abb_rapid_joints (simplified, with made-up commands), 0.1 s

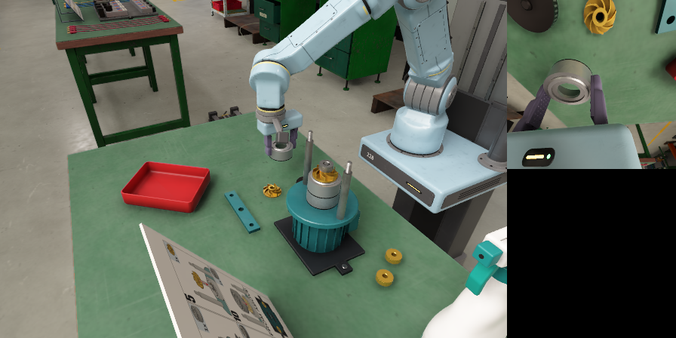R joints -23 35 -34 101 8 60 51, 567 -7 909, 0 0 -100, 100 1 0, 58. Torso joints 452. Camera 901 626 1364, -33 -74 -58, -90 43 -2
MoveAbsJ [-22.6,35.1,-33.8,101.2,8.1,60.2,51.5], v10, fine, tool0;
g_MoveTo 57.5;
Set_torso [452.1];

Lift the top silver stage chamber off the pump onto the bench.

MoveAbsJ [-21.1,38.7,-32.1,103.4,13.3,53.8,50.3], v300, fine, tool0;
g_MoveTo 48.1;
